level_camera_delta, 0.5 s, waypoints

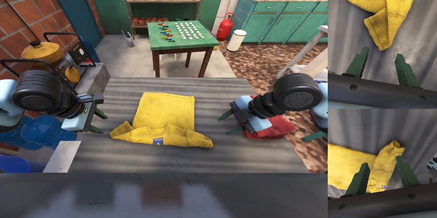R 239 382 198, -34 94 6, 31 18 -93, 50. L -241 379 203, 18 98 12, 3 12 -99, 50. Base. Head 0 54. Camera 505, 0 81 59, 100 0 0

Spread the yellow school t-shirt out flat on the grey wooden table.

R475503509505442468497 L525506507488494517497 B500500500 E500499
